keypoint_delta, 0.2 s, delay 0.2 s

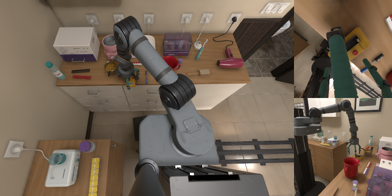R -133 868 522, -1 99 10, -2 -10 99, 128. Base. Camera 903, 0 92 40, 100 0 0

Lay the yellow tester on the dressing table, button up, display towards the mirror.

R500509512501494488501507489 B500500500
